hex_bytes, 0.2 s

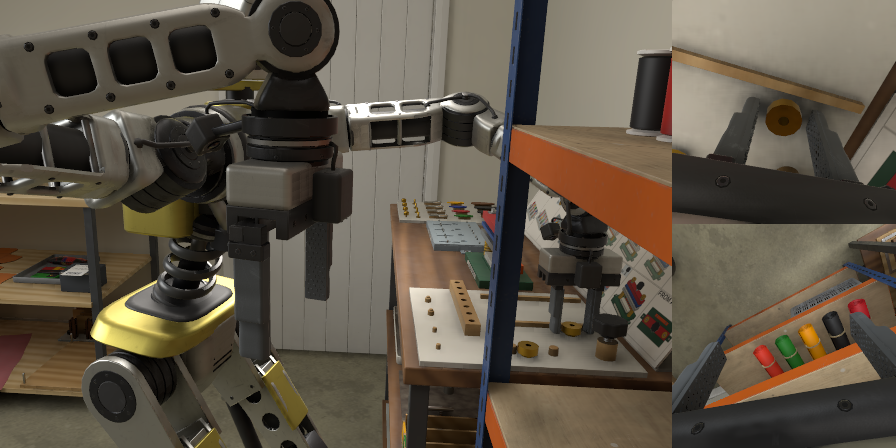R -33 178 432, 0 100 0, 33 0 94, 110. L 382 374 864, 0 100 0, 100 0 0, 43. Base. Camera 399, 0 24 97, 100 -2 0

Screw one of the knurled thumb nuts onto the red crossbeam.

800800800800800800000801800804800800800FF1800800800
